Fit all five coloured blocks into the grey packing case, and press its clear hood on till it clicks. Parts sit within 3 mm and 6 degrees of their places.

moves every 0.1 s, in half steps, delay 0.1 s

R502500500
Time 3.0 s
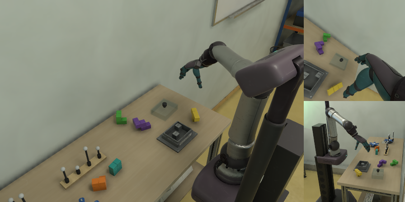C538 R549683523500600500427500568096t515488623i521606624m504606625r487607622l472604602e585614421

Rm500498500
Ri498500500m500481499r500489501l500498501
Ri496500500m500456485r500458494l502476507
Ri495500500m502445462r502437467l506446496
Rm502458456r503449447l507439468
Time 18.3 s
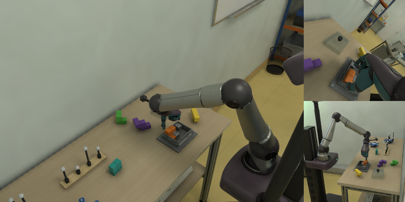C538 R521723491500600500556500583037t515511625i515582626m506544574r490540566l478539559e572627425

R413490534500412500500t499500500i500498500
R407494537500404502500t500507499i500492499m500500498r500500499l501500499
R404496538500402502500t500502500i500499500m500499500r500501500l500500501
R404496538500402502500t500506499i500495499m500500499r500500499l501500500
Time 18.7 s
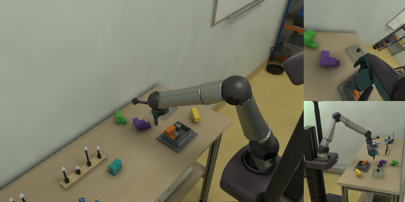C538 R506722497501600499511501599029t515515624i515576625m506544573r490540566l479539559e572627428

R404498538500402502500t500498500i500504500m500500501r500500501l500500501
R404498538500400502500
R404498540500400502500
R404498540501400504500
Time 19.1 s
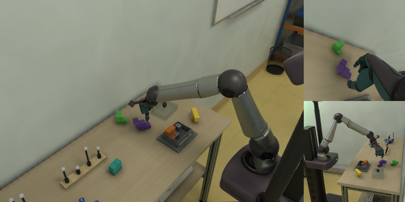C538 R490722503502600499456501590031t515515624i515579625m506544574r490540566l479539560e572627438

R402498540501402504500
R402496540499402504500
R404496540499402504500
R406496541499404504500
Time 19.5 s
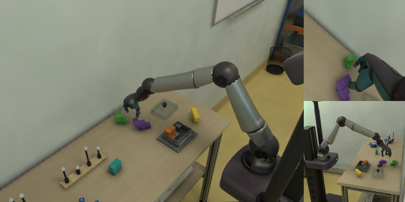C538 R473722509502600500415502553032t515515624i515579625m506544574r490540566l479539560e571632459

R416498539497412507500
R427504535497424505500
R448510527497442505500
R467516517499462504500
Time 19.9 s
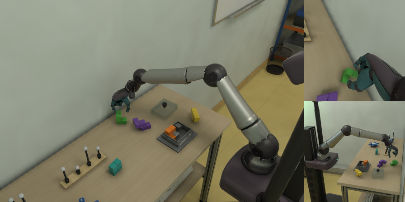C538 R459722515501600500400501507032t515515624i515579625m506544574r490540566l479539560e568648483

R484516509498480502500
hold
hold
hold
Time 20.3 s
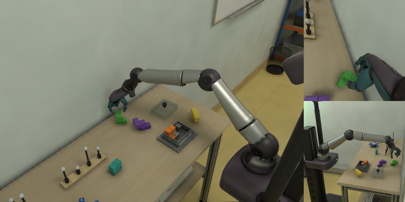C538 R456725517500600500400500495032t515515624i515579625m506544574r490540566l479539560e564658488

hold
R502512500500498502500t500506500i500495500
R502528500
R502540502i500495500
R502544502t500504500i500495500
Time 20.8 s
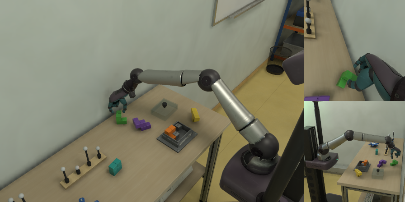C538 R456727517500600500400500494026t515518624i515576625m506544574r490540566l479539560e564658489

R502538500t500503500i500495500
R502528500t500503500i500495500
Rt500504500i500495500
Rt500504500i500495500
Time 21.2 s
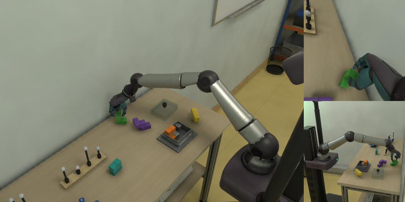C538 R456733517500600500400500494020t515522624i515570625m506544574r490540566l479539560e563661490

Rt500504500i500495500
R504500499t500504500i500495500
Rt500501500i500497500
Rt500505498i500494498m500500499r500500499l500500499
Rt501512497i502488496m500500497r500500497l500500497
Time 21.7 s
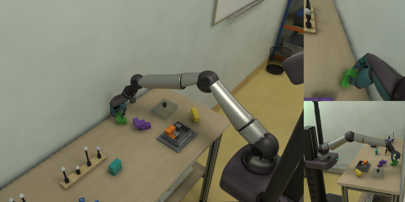C538 R456734517500600500400500494013t515526625i515566626m506544574r490540566l479539560e563661490

Rt501517495i502484494l501500497
R502498500i502485495m500500497r500500497
Rt501517495i502485495m500500497r500500497l501501498
R502490500m500500497l501500498
R502476500m500500497r500500497l500500498
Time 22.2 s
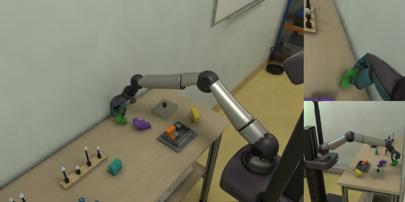C538 R456735517500600500400500494012t515527624i515564625m506544570r490540562l479540556e563661490

R506454499500498500500m500500497r500500497l500500498
R513428495500496500500
R534410485500490500500m500500497r500501497l500501498e536456499
R563400469500482500500
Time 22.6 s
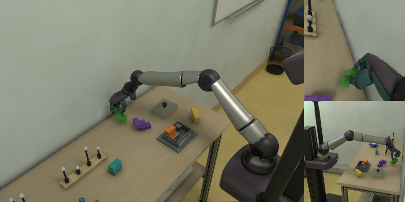C538 R457727516500600500400500493012t515527624i515564625m506544566r490540559l479540554e564659490

R596414452500472500500
R623440441500466500500m500501498r500501499l500501498
R637468432500460500500
R643486429498458498500
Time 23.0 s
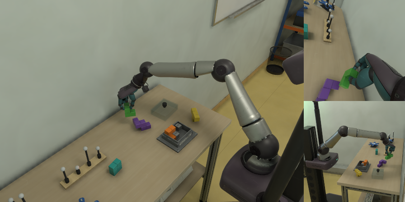C538 R472714509499600501402499478012t515527624i515564625m507545564r490541557l478541551e578646490

R644496426498456498500r499501499
R646498426498456498500
R648500423500456498500
R648500423500456500500
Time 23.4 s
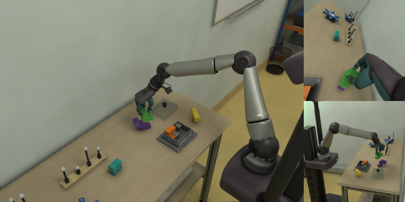C538 R495713497499600500411500455012t515527624i515564625m507545563r490542556l478542551e597637489

R644500424498456500500
R642502427498458498500
R631504433498462498500
R613508443498466498500
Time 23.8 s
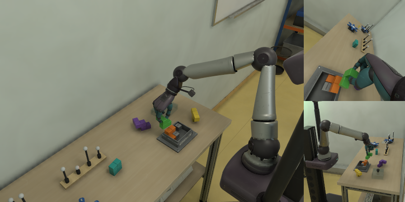C538 R515713486499600501422500437012t515527624i515564625m507545563r490542556l478542551e614630485

R585510456498474498500
R557514470498482498500
R533512483
hold
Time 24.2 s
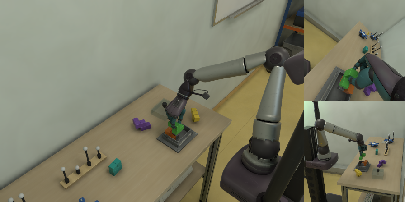C538 R531715478500600500434500425012t515527624i515564625m507545563r490542556l478542551e624628481

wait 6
R502500498
hold
hold
hold
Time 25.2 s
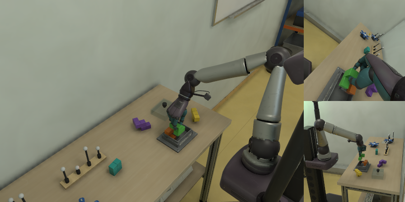C538 R532716478500600499434500425012t515527624i515564625m507545563r490542556l478542551e625628481

R500502498
R497508496502500502500
R499514496
R499518496
R502524498
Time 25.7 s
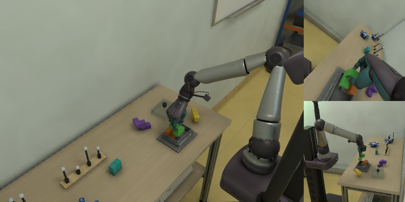C538 R532717477500600500434500425012t515527624i515564625m507545563r490542556l478542551e625628481

R502530498
R502536500
R502540500
R502544500
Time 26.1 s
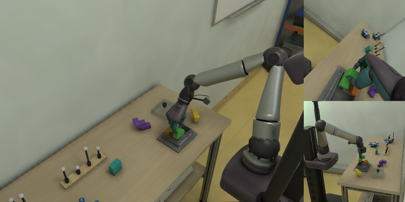C538 R532722477499600500434500425012t515527624i515564625m507545563r490542556l478542551e624630484

R502544498
R502538498
R502530498
R502522498
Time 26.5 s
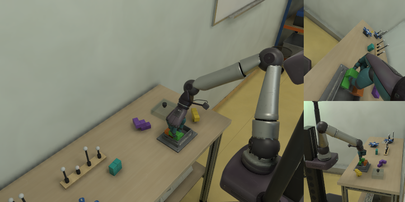C538 R532729477500600500434500425012t515527624i515564625m507545563r490542556l478542551e622633488

R502516498
hold
hold
hold
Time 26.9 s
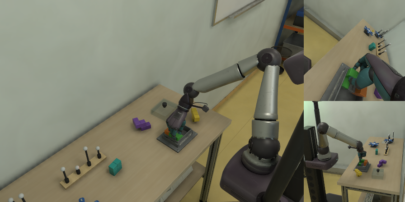C538 R532733477499600500434500425012t515527624i515564625m507545563r490542556l478542551e621634489

Rt501512497i502489497r500501500
R500498498t500504499i500496499r500501500
R500496498t500499500i500501500r500499500
R502492498t500497500i500503500r500499500
R502476498t500496500i500505500
R500458500500504500500t500488500i500514500m500498503r500499504l500499504
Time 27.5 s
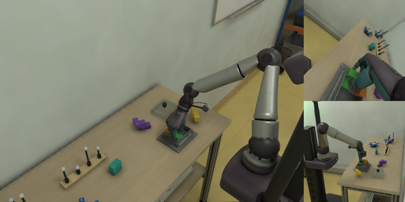C538 R532732477499600500434500425016t515524624i515566625m507545563r490542556l478542551e621634489

R485446509500520498500t500490500m500498507l500499503
R469442520500542498500t500494500m500499509r500499507l501498506
R451454530500566500500l500500503
R440470538500582500500m500501504r500500504l500500503
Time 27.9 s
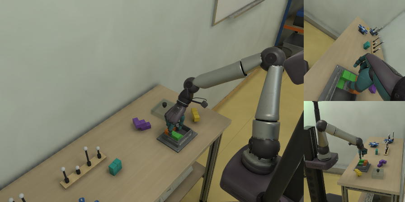C538 R529724479500600500425500434031t515514624i515579625m507543571r490540562l478540556e622630484

R435486542500592502500m500500502r500500502l500500502
R431494544500596502500r500500502
R429498545500598502500m500500501
R429498545500596502500l501500501
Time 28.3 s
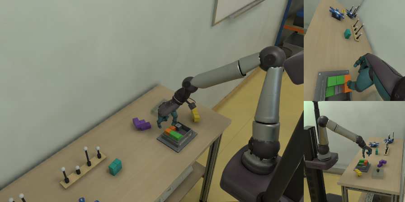C538 R518722486501600500402501480032t515515624i515579625m507543574r490540565l478540558e616624474

R433496542502592502500e418480425
R438494539502586502500e420488428
R442494538502582502500l500499501e420496435
R444494536502578502500e416502439
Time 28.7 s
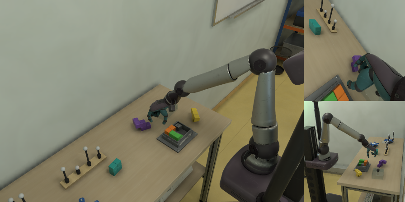C538 R507722493501600499405502530032t515515624i515579625m507543574r490540566l479540559e603620462

R442496538504578501500e411508442
R440498538504582501500
R437500541504586501500
R442504538504580501500
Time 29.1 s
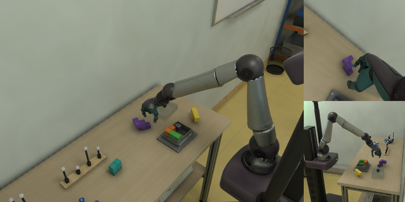C538 R497722499500600498427502569032t515515624i515579625m507543574r490540566l478539560e589621453

R453510532504568501500
R468516523504548499500
R483518516504530499500
hold
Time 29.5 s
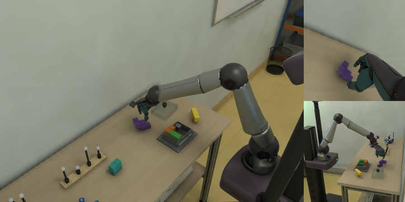C538 R489724504500600499456501590032t515515624i515579625m507543574r490540566l478539560e575626448

R499506504
hold
hold
hold
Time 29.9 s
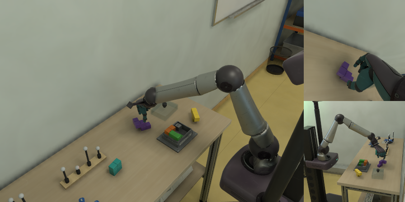C538 R488725505500600500460500592032t515515624i515579625m507543574r490540566l478539560e571628447

R504514501t500505500i500496500
R504528501
R504542501t500505500i500495500
R504544499t500504500i500496500
R502538500t500503500i500496500
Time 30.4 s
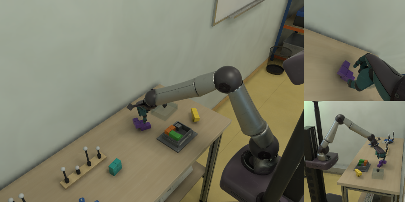C538 R489729505500600500460500592025t515519624i515575625m507543574r490540566l478539560e569629447

R504528499t500503500i500496500
R502518500t500503500
Rt500503500i500497500
Rt500504500i500497500
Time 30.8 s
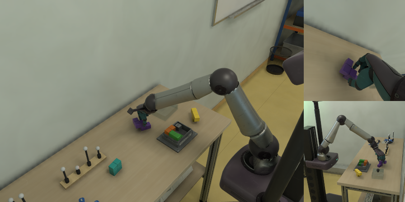C538 R489734505500600500460500592020t515522624i515571625m507543574r490540566l478539560e567631447

Rt500504500i500497500
Rt500504500i500497500
Rt500504500i500497500
Rt500504500i500496500
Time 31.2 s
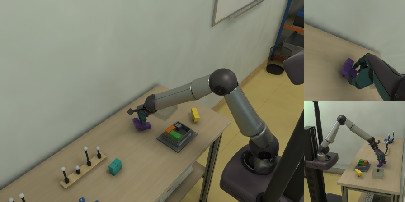C538 R488735505500600500460500592014t515527624i515567625m507543574r490540566l478539560e566631447

Rt500503499i500498499
Rt500509498i501491498m500500498r500500498l501501498
Rt501515496i502486496m500500497r500500497
R504496501t501516495i502485495m500500497l501500497
R504490499t501517495i502484495m500500497r500500497l501500497
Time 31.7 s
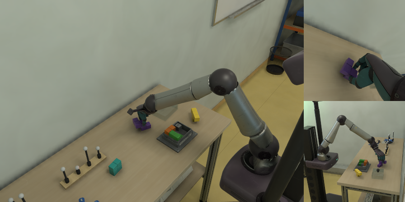C538 R488735505500600500460500592011t515529624i515566625m507544572r490540564l479540558e566631447

R504474499m500500497r500500497
R506452499m500500497l500500498
R520426496498496500500t502516495m500500497r500500497l500500498
R538404488498490500500
